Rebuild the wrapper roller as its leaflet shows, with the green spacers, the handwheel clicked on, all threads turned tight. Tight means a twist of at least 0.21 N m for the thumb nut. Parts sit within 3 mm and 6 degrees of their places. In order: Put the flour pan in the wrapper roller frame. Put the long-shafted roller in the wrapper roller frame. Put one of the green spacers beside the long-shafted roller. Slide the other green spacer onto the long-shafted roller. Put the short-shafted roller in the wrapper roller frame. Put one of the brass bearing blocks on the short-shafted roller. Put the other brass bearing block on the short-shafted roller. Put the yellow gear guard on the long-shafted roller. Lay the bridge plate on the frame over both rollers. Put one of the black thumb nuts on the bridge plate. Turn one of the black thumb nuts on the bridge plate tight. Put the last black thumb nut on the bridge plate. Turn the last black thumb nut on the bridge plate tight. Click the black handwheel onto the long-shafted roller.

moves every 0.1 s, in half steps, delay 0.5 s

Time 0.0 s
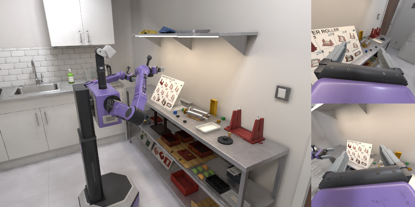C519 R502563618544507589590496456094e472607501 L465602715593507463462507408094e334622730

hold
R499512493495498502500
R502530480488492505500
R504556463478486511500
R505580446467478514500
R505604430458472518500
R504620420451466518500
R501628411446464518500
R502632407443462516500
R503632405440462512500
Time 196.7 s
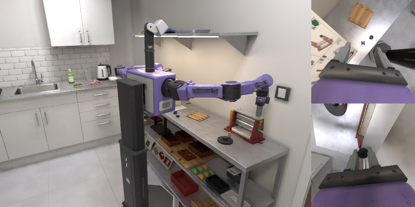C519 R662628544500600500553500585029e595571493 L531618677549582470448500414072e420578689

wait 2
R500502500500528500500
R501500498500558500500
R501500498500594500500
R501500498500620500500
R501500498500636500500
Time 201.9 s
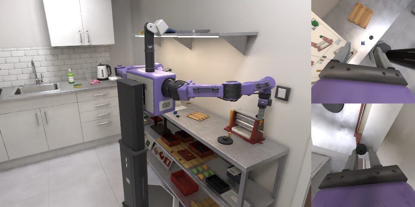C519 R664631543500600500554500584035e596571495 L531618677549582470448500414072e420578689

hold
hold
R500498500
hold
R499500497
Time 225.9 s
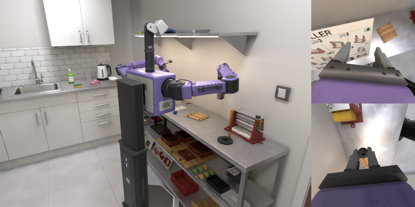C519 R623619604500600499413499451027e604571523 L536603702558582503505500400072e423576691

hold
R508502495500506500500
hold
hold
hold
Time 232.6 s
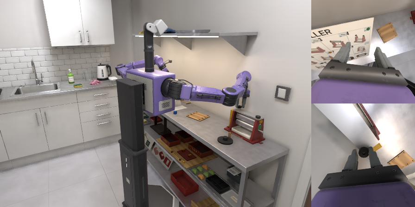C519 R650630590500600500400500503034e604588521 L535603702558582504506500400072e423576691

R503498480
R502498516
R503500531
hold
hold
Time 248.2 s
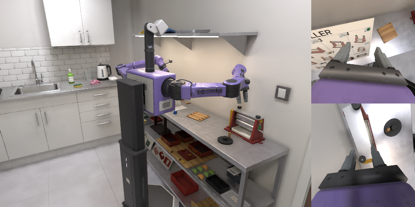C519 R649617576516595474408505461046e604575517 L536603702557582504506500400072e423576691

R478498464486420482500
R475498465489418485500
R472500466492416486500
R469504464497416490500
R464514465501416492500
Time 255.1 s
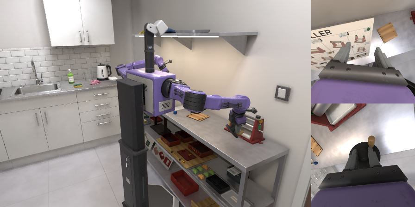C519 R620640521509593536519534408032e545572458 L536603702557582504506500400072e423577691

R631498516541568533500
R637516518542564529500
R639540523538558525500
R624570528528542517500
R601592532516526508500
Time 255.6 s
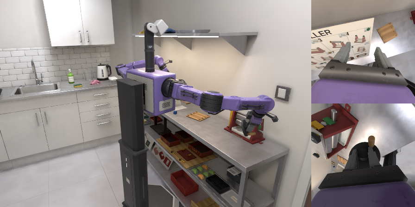C519 R640638521495587549464544418032e565576465 L536603702557582504506500400072e423576691

R575590529
R549576523
R529548513
hold
hold
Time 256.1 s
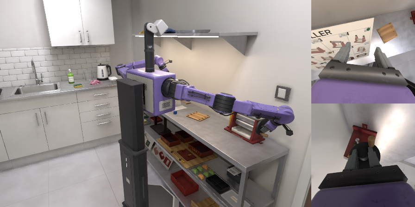C519 R666642525502570571427549453032e584582478 L536603702557582504506500400072e423576691

hold
hold
hold
R494498510
R488498519
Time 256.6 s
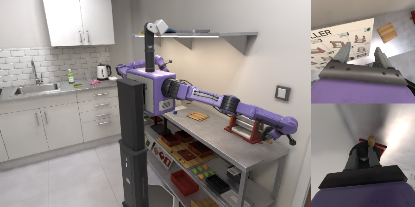C519 R676656529505568573424550459032e595590493 L536603702557582504506500400072e423576691

R484498524498502499500
R484498524
R484498524
R484498524
R486498527
R485500528
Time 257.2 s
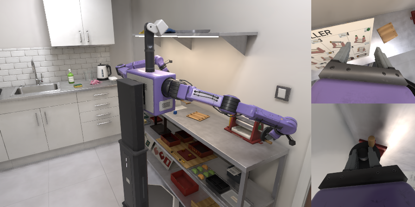C519 R676656530506568573424550459032e594589492 L536603702557582504506500400072e423576691

R488500521
hold
hold
hold
hold
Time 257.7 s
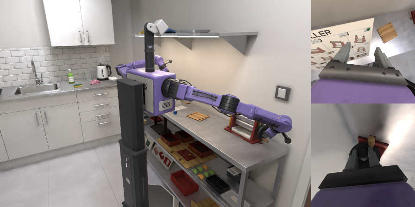C519 R673656535507569572423550459032e592587488 L536603702557582504506500400072e423576691

hold
hold
R495500507
R493500512
R491500518
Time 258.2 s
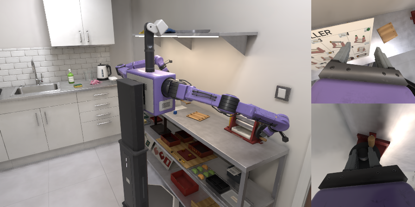C519 R672656537507569572424550459032e591587487 L536603702557582504506500400072e423576691

R490500522
R486500525
R485500528
R484500530
R483500534 L495502507
R483502534
R482502536
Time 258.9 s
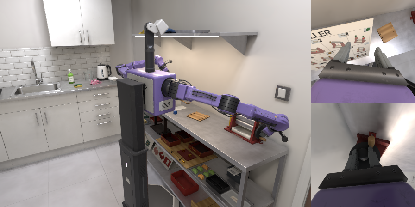C519 R672656537508569572423550460032e590586486 L536603701557582504506500400072e423576691

R482502536
R481502538503494503500
hold
R481502540
hold
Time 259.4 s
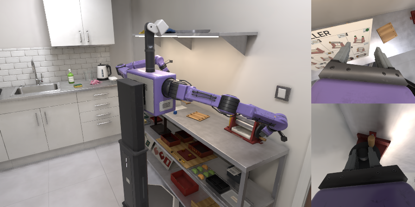C519 R671656538509570571423551460032e590586485 L537603701557582504506500400072e423576691

hold
R481502540
R483502534
R484502530
R489502524 L496504509
R491502518
R494502515
R496502509
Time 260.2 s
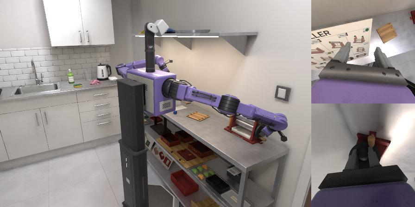C519 R671656538509570571423551460032e589585485 L537603701557582504506500400072e423576691

R500502504
R503502499
R507502494 L501502503
R506502490
R507502488 L503500499
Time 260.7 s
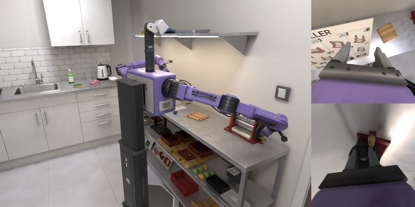C519 R671656538508569572423550460032e590586486 L536603701557582504506500400072e423576691

R507502488498500499500
hold
hold
hold
R500502500 B500500500
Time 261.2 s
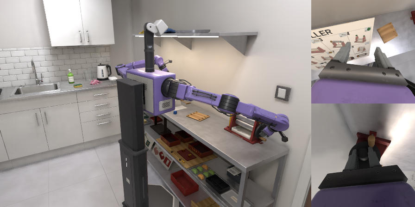C519 R672656538506568573424550459032e592587488 L536603702557582504507500400072e423576691

R497502501498502499516
hold
hold
hold
R500498500
R506492483 L497500501
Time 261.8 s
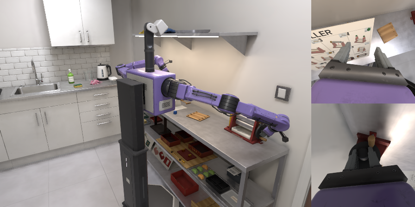C519 R672656538506568573424550459032e592587488 L536603702557582504506500400072e423576691

R512486462
R519476432
R522466408 L501500498
R517452389
R509442377
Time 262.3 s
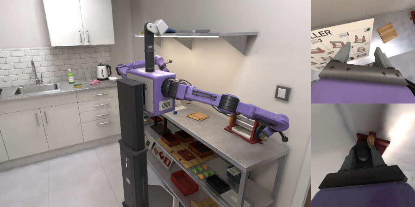C519 R672656538506569572423550459048e591586487 L536603702557582504506500400072e423576691

R501436374 L500500500
R495436380
R493446401
R495458425
R496474455
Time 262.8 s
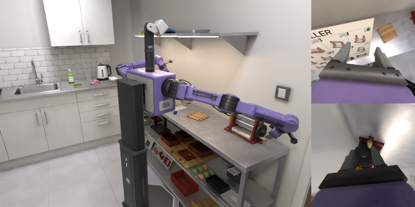C519 R675650522506569572424550459048e592586488 L536603702557582504506500400072e423576691

hold
R498496493
hold
hold
hold
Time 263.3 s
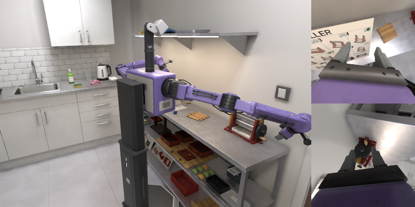C519 R674639502507569572423550459048e593585489 L536603702557582504506500400072e423576691

hold
hold
hold
hold
hold
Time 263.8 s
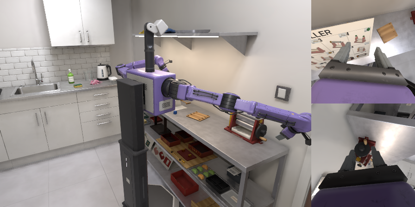C519 R674638500506569572423550459048e594586491 L536603702557582504506500400072e423576691

hold
hold
hold
hold
hold
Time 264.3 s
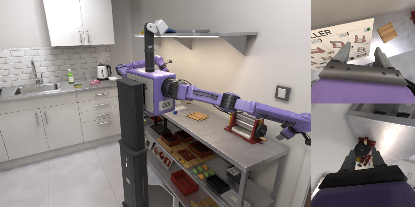C519 R674638500506569572423550459048e594586491 L536603702557582504506500400072e423576691

done
